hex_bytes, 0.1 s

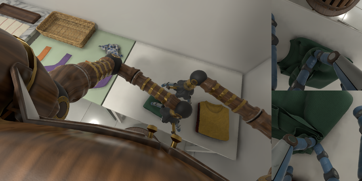R 279 854 334, -15 99 2, 70 9 70, 0, tips 0 -18 177, 115 0 177, 0 2 179, -116 0 177. L 193 854 194, -9 99 12, -72 2 -70, 0, tips 0 5 179, 126 0 173, 0 -13 177, -115 0 177. Base. Camera 915, 0 91 41, 100 0 0

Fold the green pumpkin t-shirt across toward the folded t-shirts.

8657E07A08067F0805FFF8008008008008008008008008008008008007988157A680C80B800FF6800800800800800800800800800800800800800800800
